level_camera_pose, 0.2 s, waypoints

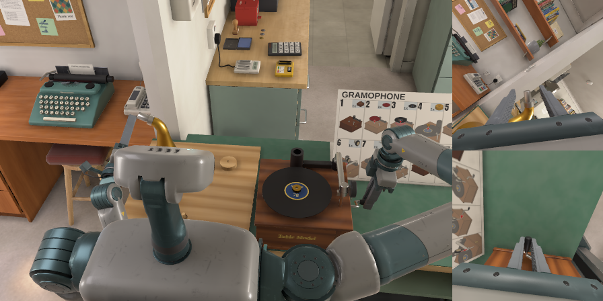R 375 1037 899, -15 99 3, -13 1 -99, 17. L -353 851 1091, 13 -20 97, 39 -89 -24, 64. Base. Camera 1940, -4 66 75, 100 6 0
R594759475485599503487501401017 L412713523513480597539411476064 B500500500

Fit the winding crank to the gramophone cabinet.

R593764468484599502488500401012
